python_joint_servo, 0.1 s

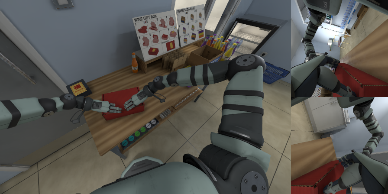R joints 122 40 42 112 -1 -29 -126, 442 -42 893, 30 39 -87, -45 86 23, 74, tips 12 -3 105, 18 84 105, 3 84 105, -11 84 102. L joints 131 36 22 111 -18 -34 -123, 444 80 893, 30 -39 -87, 46 86 -23, 81, tips 11 8 104, 20 -89 104, 5 -89 105, -9 -34 65. Torso joints 640. Base. Camera 125 -21 1366, 59 -17 -79, -28 -96 0
right.servo_j([2.129, 0.704, 0.730, 1.963, -0.010, -0.508, -2.198])
right.gripper.move(0.074)
right.move_thumb(0.012, -0.003, 0.105)
right.move_index(0.018, 0.084, 0.105)
right.move_middle(0.003, 0.084, 0.105)
right.move_ring(-0.011, 0.084, 0.102)
left.servo_j([2.288, 0.623, 0.388, 1.945, -0.315, -0.588, -2.145])
left.gripper.move(0.081)
left.move_thumb(0.011, 0.008, 0.104)
left.move_index(0.020, -0.089, 0.104)
left.move_middle(0.005, -0.089, 0.105)
left.move_ring(-0.009, -0.034, 0.065)
torso.move(0.640)
base.move(0.000, 0.000, 0.000)

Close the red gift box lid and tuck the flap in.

right.servo_j([2.117, 0.703, 0.728, 1.951, -0.015, -0.517, -2.204])
right.gripper.move(0.078)
right.move_thumb(0.016, -0.007, 0.104)
left.servo_j([2.284, 0.624, 0.389, 1.941, -0.317, -0.591, -2.144])
left.move_thumb(0.013, 0.011, 0.103)
left.move_index(0.020, -0.090, 0.104)
left.move_middle(0.005, -0.090, 0.105)
left.move_ring(-0.008, -0.034, 0.056)
